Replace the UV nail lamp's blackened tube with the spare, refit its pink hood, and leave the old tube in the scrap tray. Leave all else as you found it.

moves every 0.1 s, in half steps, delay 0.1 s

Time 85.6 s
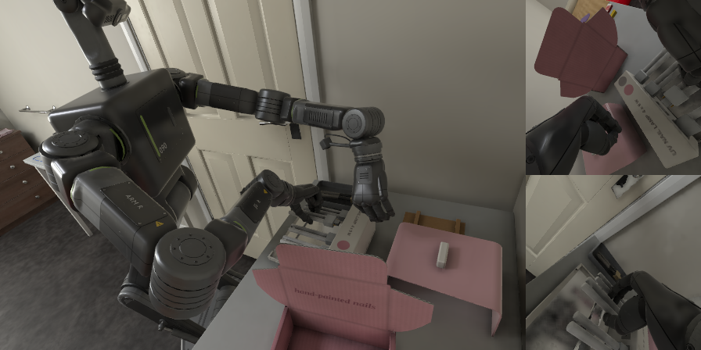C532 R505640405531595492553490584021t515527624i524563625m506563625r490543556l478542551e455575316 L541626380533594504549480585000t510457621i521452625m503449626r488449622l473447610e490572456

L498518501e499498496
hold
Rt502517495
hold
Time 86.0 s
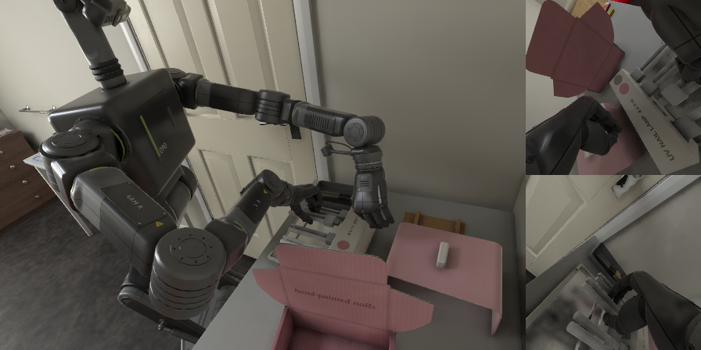C532 R505640405531595492553490584021t515527624i524563625m506563625r490543556l478542551e455575316 L541630380533594503549480585000t510457621i521452625m503449626r488449622l473447610e490572455

hold
L498498504
R498500501 L498500504
R500504500502498499500 L496514505
R504508499 L495530503e498502497
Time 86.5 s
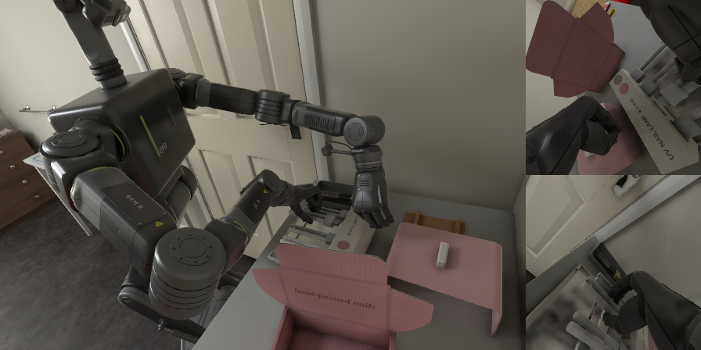C532 R505640405531595492553490584020t515528624i524563625m506563625r490543556l478542551e455575316 L541630380533594503549480585000t510457621i521452625m503449626r488449622l473447610e490572455

R504510499 L495540503e498500494
R504512499 L495536503e498498494
R502512499 L496530505e496506493
R502510499 L496522505e496508493
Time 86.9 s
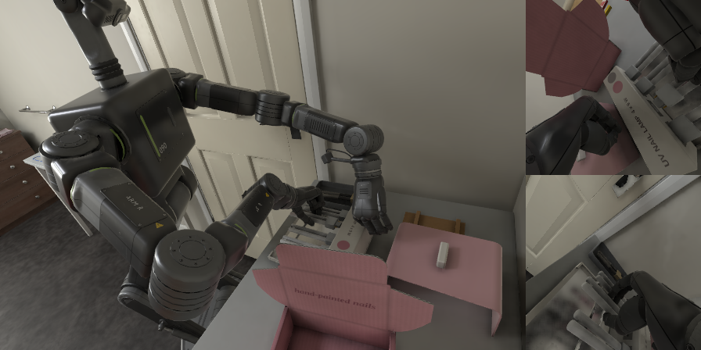C532 R505642405531595493552489585020t515528624i524563625m506563625r490543556l478542551e454576316 L541636381533594504549480585000t510457621i521452625m503449626r488449622l473447610e490573455

R500508500 L498514504e497506495
L497504502
hold
hold
